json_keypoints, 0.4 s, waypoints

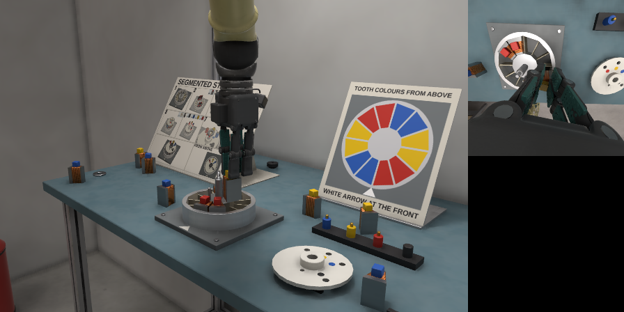R 651 -281 134, 1 0 -100, -25 -97 0, 16. Base. Camera 93 -854 368, 67 70 -26, 72 -69 0
{"arm": {"points": [650.3, -280.7, 253.8, 655.3, -263.5, 133.8, 646.6, -297.9, 133.8]}, "base": [0.0, 0.0, 0.000]}

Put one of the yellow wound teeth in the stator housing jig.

{"arm": {"points": [651.6, -280.4, 243.3, 654.6, -270.6, 123.3, 649.7, -290.0, 123.3]}, "base": [0.1, 0.0, 0.000]}
